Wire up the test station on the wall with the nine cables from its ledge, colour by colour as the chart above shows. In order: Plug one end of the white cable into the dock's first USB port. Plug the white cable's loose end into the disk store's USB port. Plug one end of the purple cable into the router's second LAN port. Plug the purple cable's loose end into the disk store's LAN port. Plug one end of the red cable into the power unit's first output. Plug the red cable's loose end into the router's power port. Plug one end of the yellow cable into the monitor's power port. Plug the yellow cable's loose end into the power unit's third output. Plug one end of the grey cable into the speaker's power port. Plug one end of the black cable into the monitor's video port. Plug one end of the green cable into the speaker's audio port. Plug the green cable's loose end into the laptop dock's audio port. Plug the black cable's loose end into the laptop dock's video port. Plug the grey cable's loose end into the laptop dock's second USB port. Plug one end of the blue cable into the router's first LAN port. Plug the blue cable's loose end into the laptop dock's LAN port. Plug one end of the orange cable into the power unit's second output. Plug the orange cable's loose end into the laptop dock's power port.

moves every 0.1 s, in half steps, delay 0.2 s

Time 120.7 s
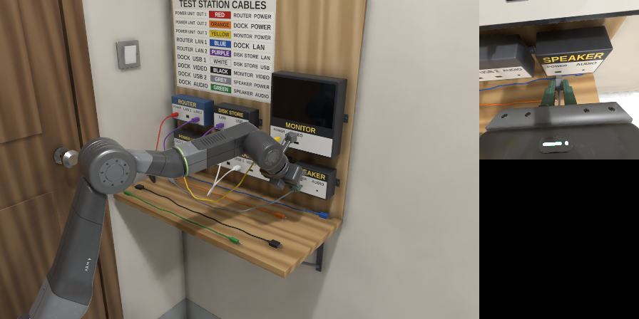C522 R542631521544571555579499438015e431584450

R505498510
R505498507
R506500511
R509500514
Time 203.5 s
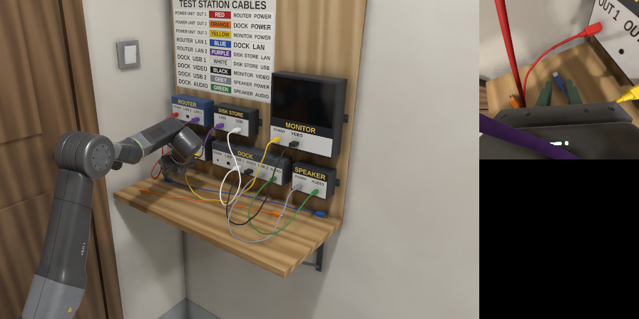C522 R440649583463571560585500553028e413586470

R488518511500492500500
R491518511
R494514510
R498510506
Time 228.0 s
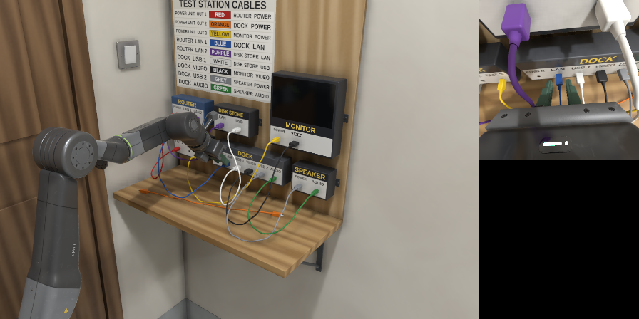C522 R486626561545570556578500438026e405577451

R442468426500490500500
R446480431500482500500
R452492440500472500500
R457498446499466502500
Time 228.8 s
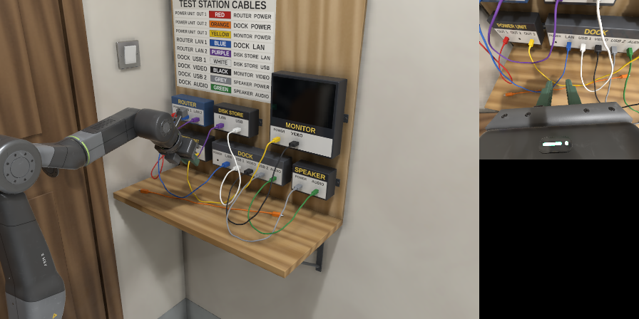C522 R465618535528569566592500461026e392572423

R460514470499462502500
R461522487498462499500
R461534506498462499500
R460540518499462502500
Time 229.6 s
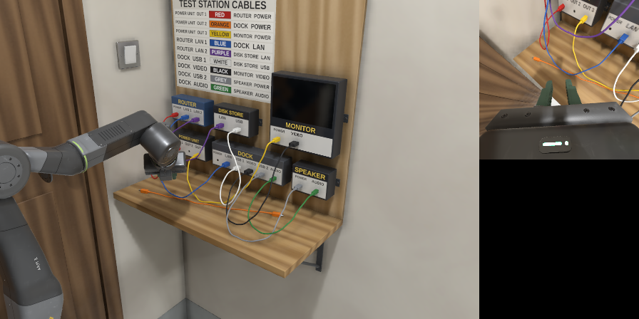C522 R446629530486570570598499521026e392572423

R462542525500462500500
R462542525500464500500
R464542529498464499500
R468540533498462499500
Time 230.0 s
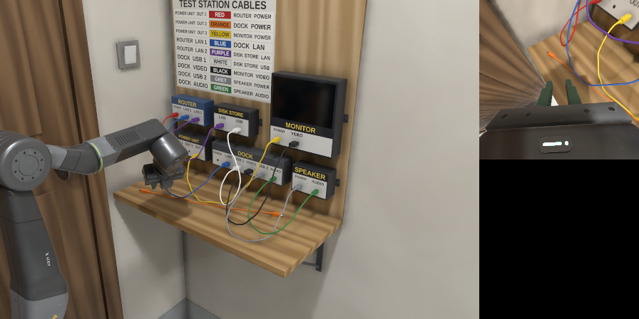C522 R438639536467570563588499547026e398573433

R474536539500462500500
R476532546500464500500
R477526554500468500500
R477518557500474500500
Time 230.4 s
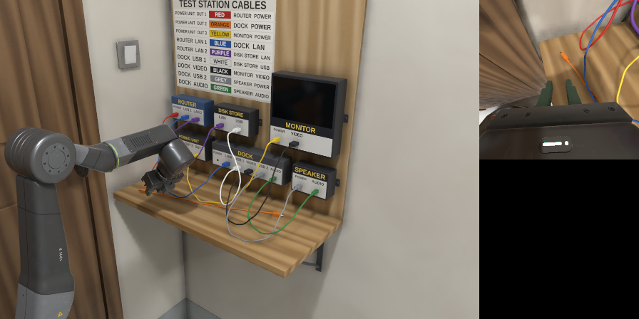C522 R432647544451571551571498570026e405576447

R474506557500482500500
R475496550
R480492533500498500500
R486494517
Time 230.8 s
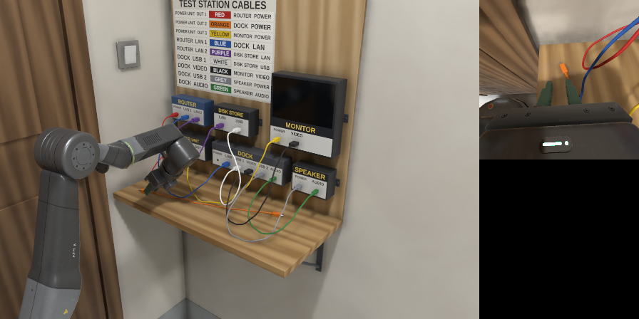C522 R427650557443571542558499581026e409580459

R493496505502500501500
hold
hold
hold
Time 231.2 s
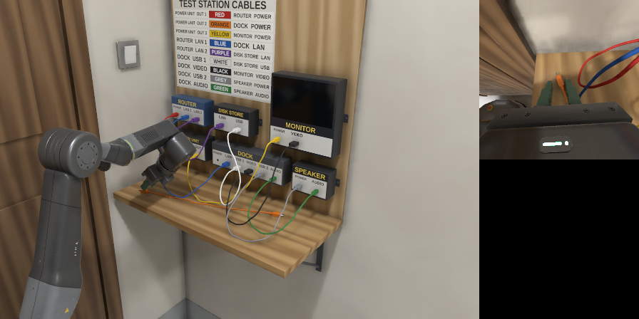C522 R424650561443571541558499582026e409581460

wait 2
R496502502
R492506503499502502500
R488512508
R486516509499502502500
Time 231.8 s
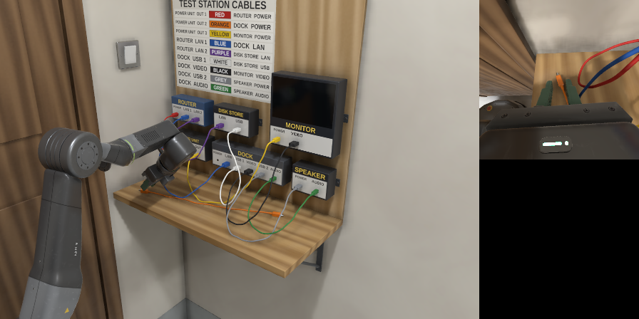C522 R424650561443571542558499582026e409581460

R488518508
R490514505
R493508502
R497504500
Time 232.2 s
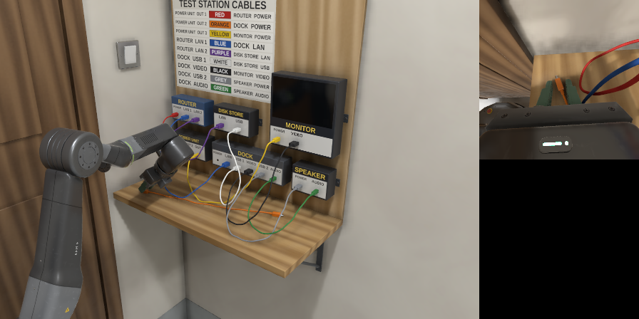C522 R422653563443571542559500581026e409582462

R498500499
hold
R498498499500500500474
hold
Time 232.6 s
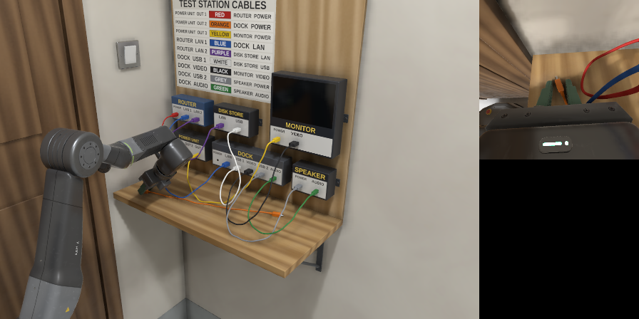C522 R421655564443571542559500581026e409582463

hold
hold
hold
hold
hold
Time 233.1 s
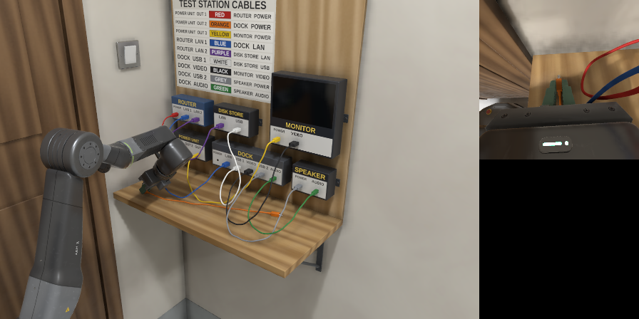C522 R421655564443571541559501581011e409582463

hold
R500488494501502498500
R498476487501504498500
R491462477500510500500
R482456466499518502500
R471452454500526500500
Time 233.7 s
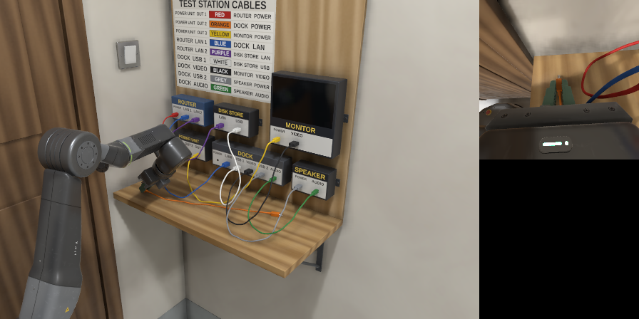C522 R420653563444571543560500580011e408581461

R462452449500530500500
R452446448500526500500
R445440450498520499500
R441432452498516499500
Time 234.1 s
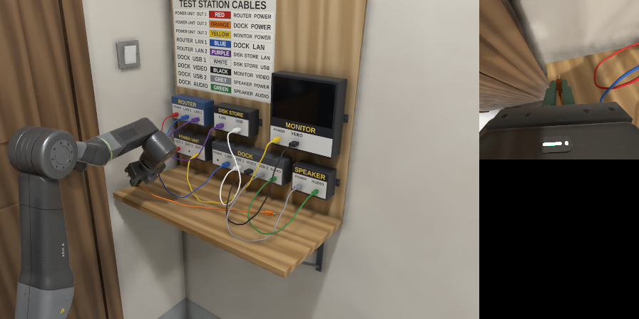C522 R415643554452571552574500568011e400575444

R440428456500514500500
R446420464500512500500
R457412473500510500500
R469404487500512500500
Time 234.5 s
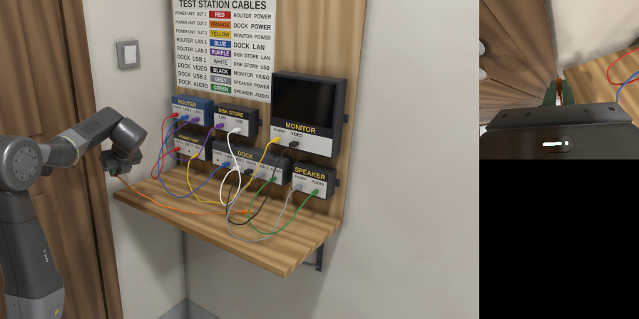C522 R401627543461571558583500556011e391573420

R480398499502512501500
R483394504502512501500
R486394507500510500500
R488394505500510500500
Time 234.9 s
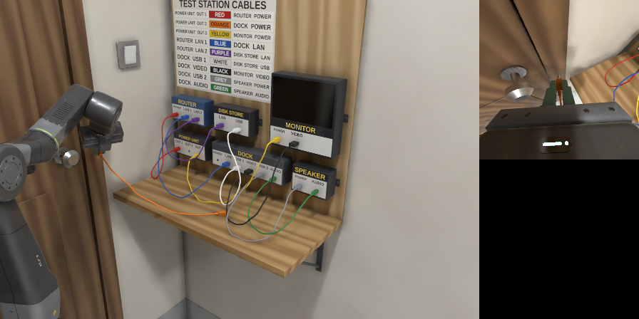C522 R395608541465571561587500549011e390573415

R489398506500512500500
R492410506502514501500
R502432507502518501500
R519480509500522500500
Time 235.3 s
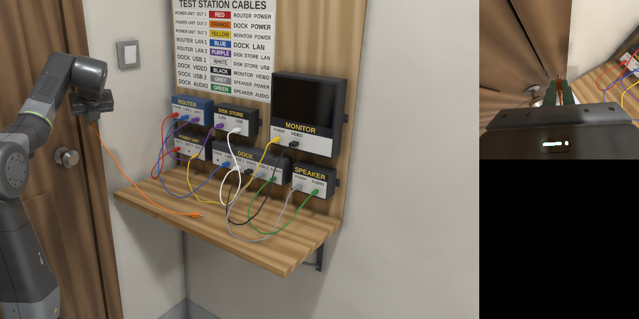C522 R392585542471571564591500542011e391573418

R536526507500526500500
R549564508502530501500
R557584507500534500500
R562592508500536500500
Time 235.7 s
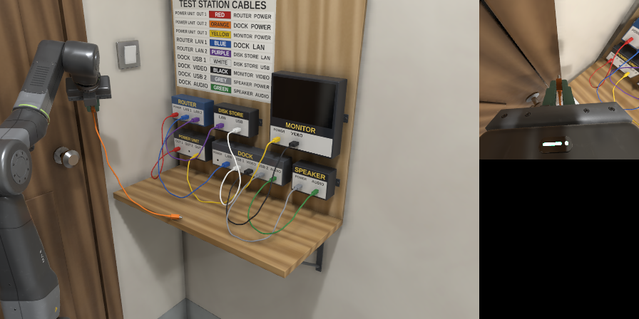C522 R397582544483571568597500524011e391573417

R562594508501536498500
R560594507501534498500
R559594509498534499500
R560592510500536500500
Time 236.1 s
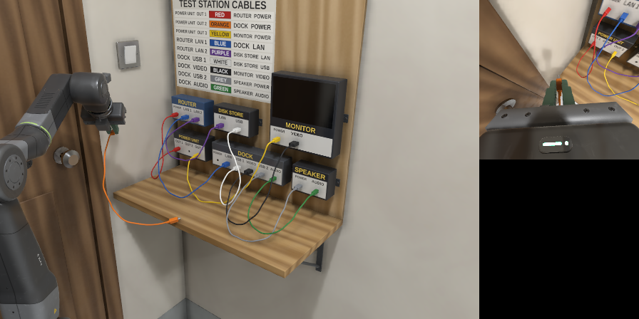C522 R410602546501570571600500498011e391573414

R559588517500534500500
R557576531502532501500
R555560550502530504500
R552542572503528505500
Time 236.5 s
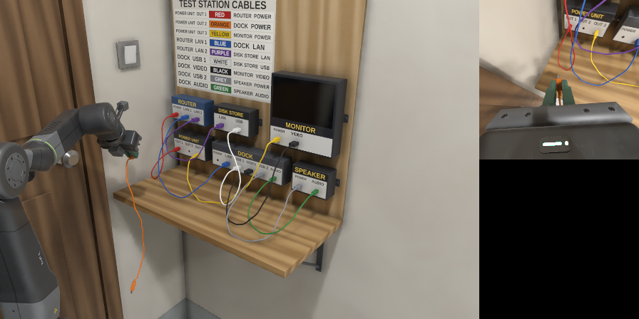C522 R421619548517571569597501476011e391573418

R550530586505526507500
R547524592505524507500
R549518593505524507500
R553510588506522508500
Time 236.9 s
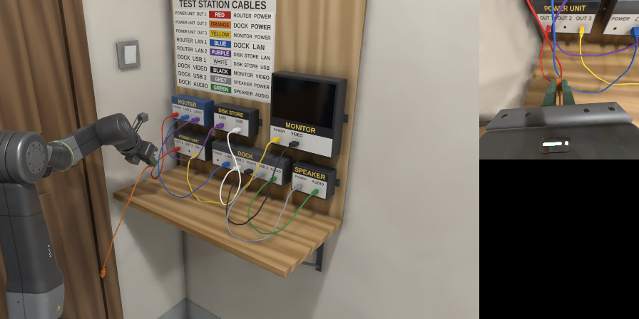C522 R432629562528570565590505456011e392573436

R555502583505520507500
R552496569505516504500
R543494554503510503500
R528494535
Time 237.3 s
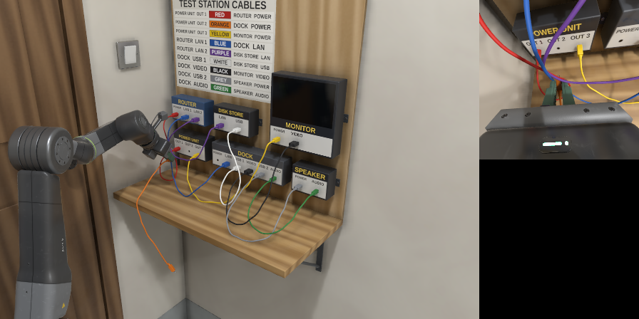C522 R444632582534570562581511442011e396579459

R517496520
R508496507
hold
hold
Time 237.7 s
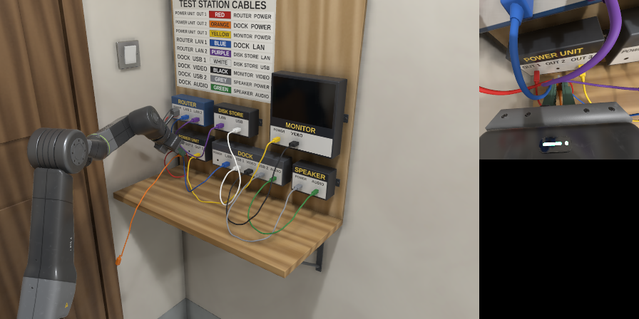C522 R451632591536570561578513439011e399583468

hold
hold
hold
R500498497503502500500
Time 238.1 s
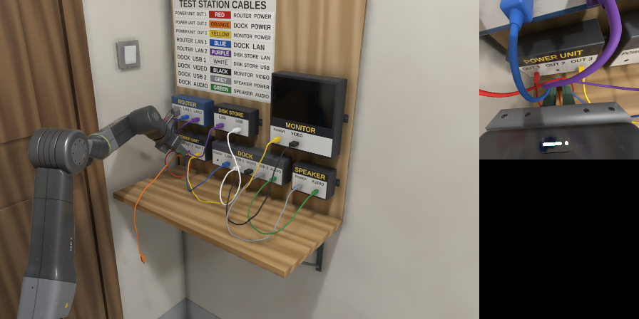C522 R451631591536570561578513439011e399583469

hold
R500496497500500500500
R501496498
hold
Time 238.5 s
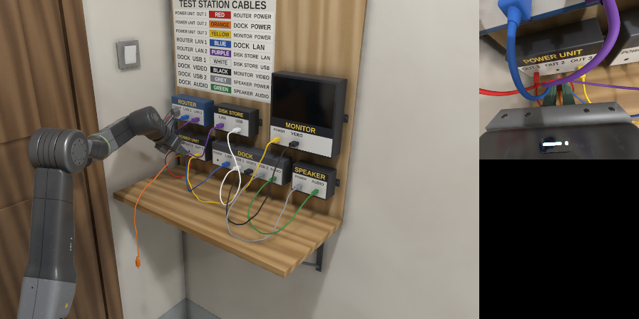C522 R451632591537570562577514438011e399583468

hold
hold
hold
hold
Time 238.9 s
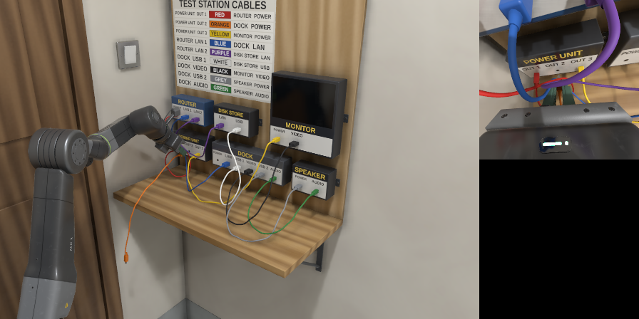C522 R451631591537570561578513438011e399583469

hold
hold
hold
R502498501
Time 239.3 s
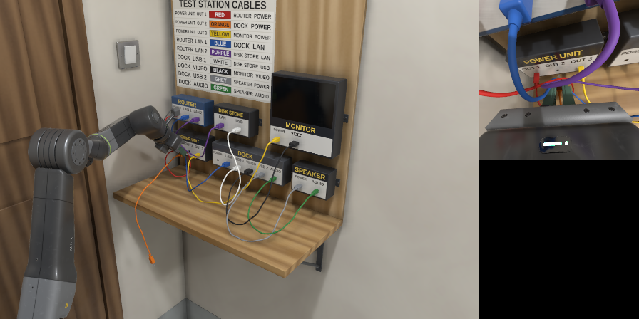C522 R451631591537570561578513438011e399583469

R503498505503500500500
R506498508
R508498507503502500500
R508498507
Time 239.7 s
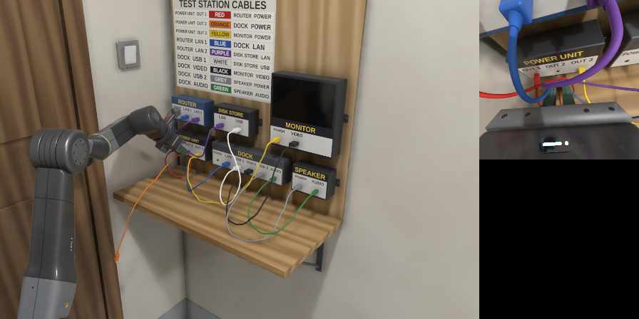C522 R452632592537569562578514438011e400584470

R506498508
R508498507
R509496508501500498500
R511496509
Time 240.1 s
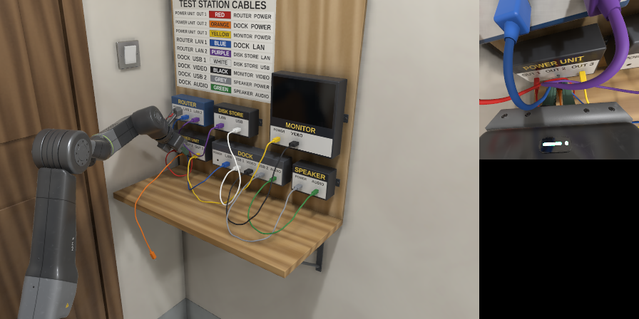C522 R453632594537569562577514438011e400585472

R512496511
R512496513
R501500498500500500500
R498498493501500498500
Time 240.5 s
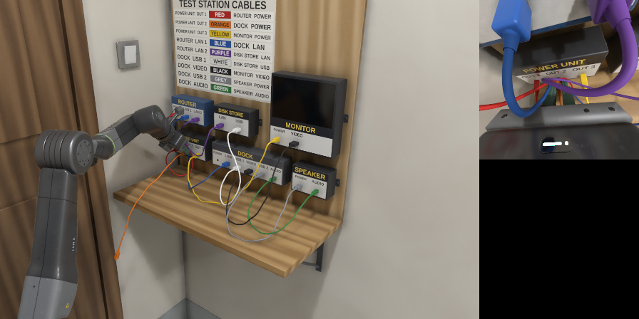C522 R454632595537570561577514438011e401585473

hold
hold
hold
hold
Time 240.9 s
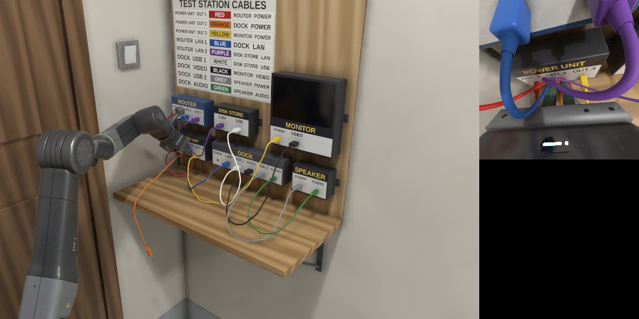C522 R454632596537569562577514438011e401585473

hold
hold
hold
hold
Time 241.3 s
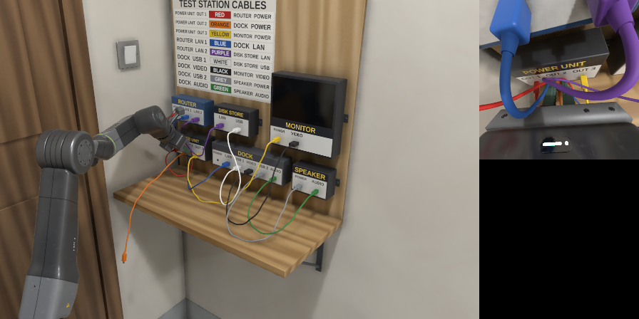C522 R454632596537569562577514438011e401585473

hold
hold
hold
hold
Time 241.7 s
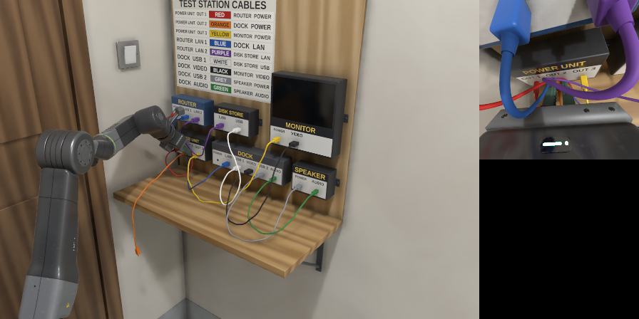C522 R454632596537569562577514438011e401585473

hold
hold
hold
hold
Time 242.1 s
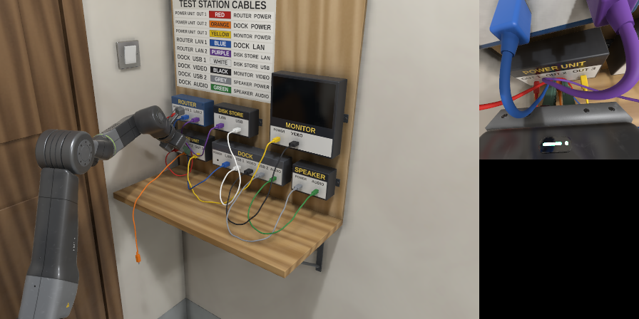C522 R454632596537569562577514438011e401585473

hold
hold
hold
hold
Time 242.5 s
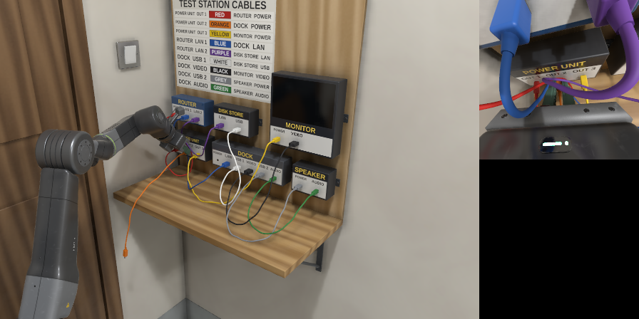C522 R454632596537569562577514438011e401585473

hold
hold
hold
hold
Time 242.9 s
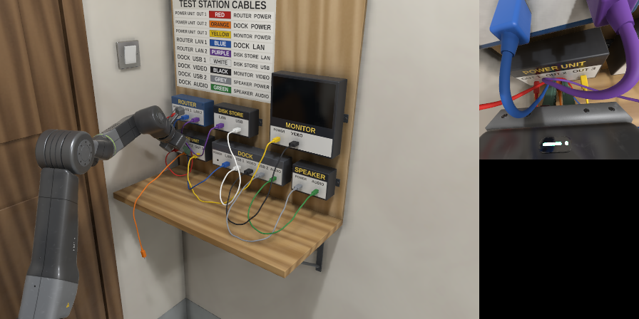C522 R454632596537569562577514438011e401585473

hold
hold
hold
hold
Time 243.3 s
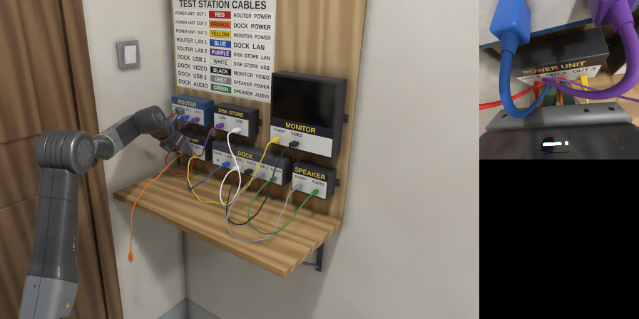C522 R454632596537569562577514438011e401585473

hold
hold
hold
hold
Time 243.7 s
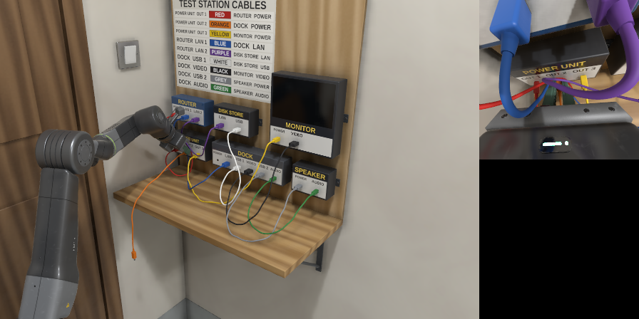C522 R454632596537569562577514438011e401585473

hold
hold
hold
R500498497500500500500
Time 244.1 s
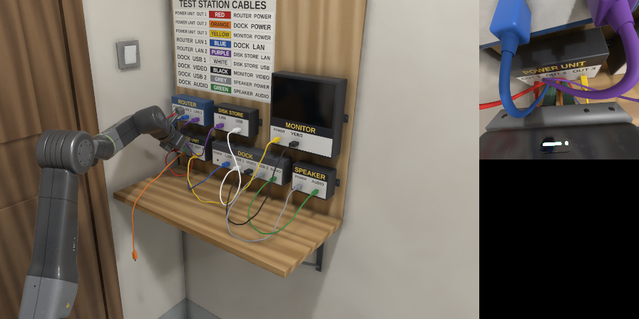C522 R454632596537569562577514438011e401585473

hold
hold
hold
R500498497500500500510
R500498497500500500508
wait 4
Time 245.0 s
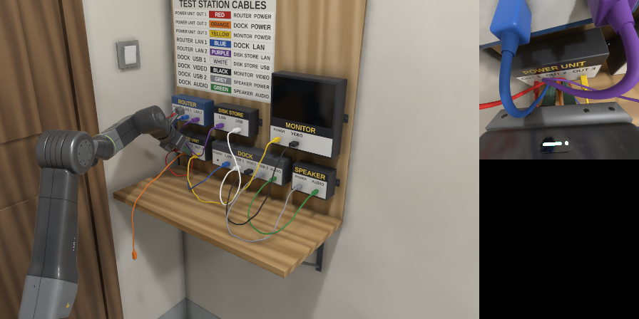C522 R454632595537569562578514438021e401585473

R500494494
R493486486
R484476470
R471464451
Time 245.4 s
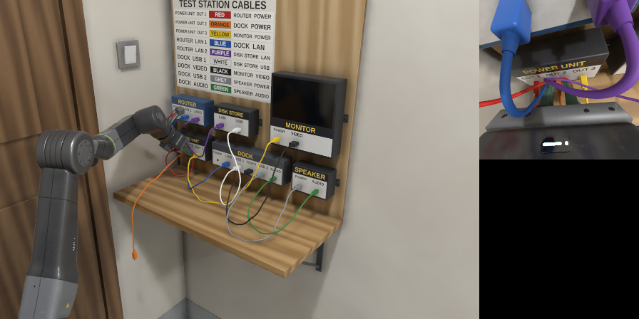C522 R454631595537569562578514438019e401585473

R460456436
R453458422502502501500
R453464417
R458474421502506507500
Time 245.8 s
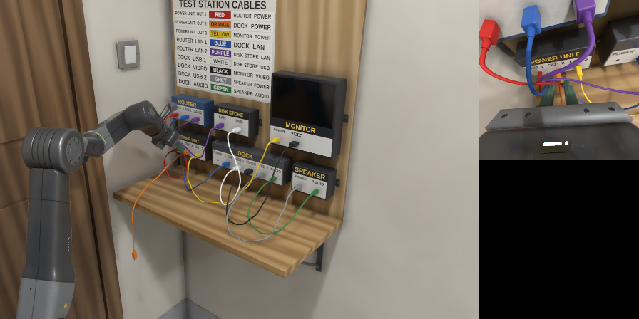C522 R447624584537569562577514438019e396578458

R470482431502512513500
R480492443504518520500
R488496453506522524500
R491498458507524525500
